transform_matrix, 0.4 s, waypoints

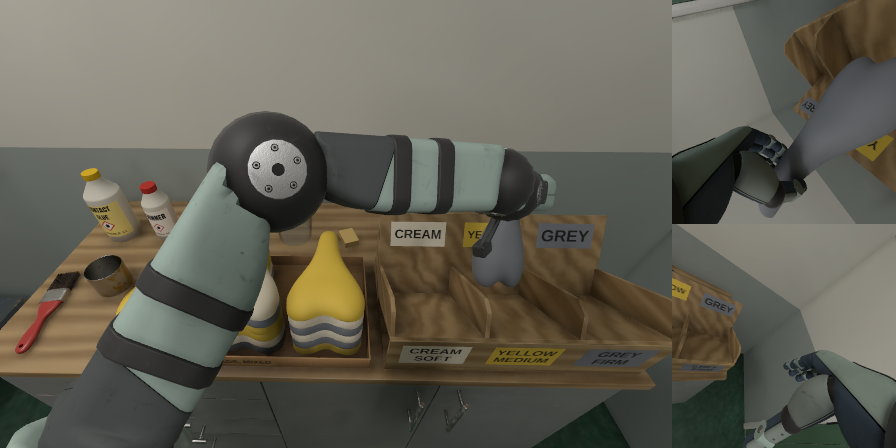R 446 -412 1341, 1 -1 -100, 91 -42 1, 81, tips 13 -10 103, 18 89 104, 3 90 105, -11 90 102. L 655 -80 1231, 79 30 -53, -35 94 2, 26, tips 13 -20 104, 18 -59 105, 3 -58 105, -10 -57 101. Base. Head 23 41. Camera 132 32 1549, 69 29 -66, 39 -92 0
right matrix: 0.417 0.909 0.005 0.446 0.909 -0.417 -0.009 -0.412 -0.006 0.008 -1.000 1.341; gripper: 0.081; thumb: 0.013 -0.010 0.103; index: 0.018 0.089 0.104; middle: 0.003 0.090 0.105; ring: -0.011 0.090 0.102
left matrix: -0.504 -0.350 0.790 0.655 -0.174 0.937 0.304 -0.080 -0.846 0.015 -0.533 1.231; gripper: 0.026; thumb: 0.013 -0.020 0.104; index: 0.018 -0.059 0.105; middle: 0.003 -0.058 0.105; ring: -0.010 -0.057 0.101
base: 0.000 0.000 0.000
head: 0.400 0.716

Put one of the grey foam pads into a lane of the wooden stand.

right matrix: 0.415 0.910 0.005 0.444 0.910 -0.415 -0.009 -0.408 -0.006 0.008 -1.000 1.343
left matrix: -0.514 -0.350 0.783 0.653 -0.182 0.937 0.299 -0.076 -0.838 0.011 -0.546 1.232; gripper: 0.011; thumb: 0.013 -0.038 0.099; index: 0.017 -0.047 0.102; middle: 0.004 -0.053 0.104; ring: -0.010 -0.054 0.101
base: 0.010 -0.017 0.000
